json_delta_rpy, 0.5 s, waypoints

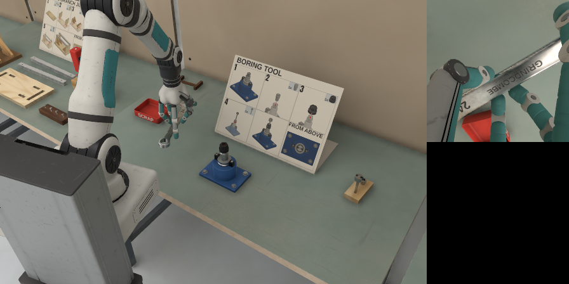R 549 39 944, 0 -1 -100, -10 99 -1, 24, tips 0 -20 146, 89 -29 145, 13 16 146, -11 16 146, -100 -33 140. Base. Camera -519 -583 1864, 70 32 -64, 38 -92 -5

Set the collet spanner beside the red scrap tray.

{"arm": {"position": {"x": 115.1, "y": 159.2, "z": -27.7}, "rotation": {"roll": 0.1, "pitch": -0.3, "yaw": -12.6}, "grip": 0.06, "thumb": {"thumb_x": 1.0, "thumb_y": 11.0, "thumb_z": -6.0}, "index": {"index_x": 0.1, "index_y": 0.0, "index_z": -0.1}, "middle": {"middle_x": -2.1, "middle_y": -9.6, "middle_z": -4.3}, "ring": {"ring_x": 0.8, "ring_y": -9.0, "ring_z": -3.9}, "little": {"little_x": -0.8, "little_y": -0.1, "little_z": -0.2}}, "base": {"forward": 0.0, "left": 0.1, "turn_left": 0.0}}
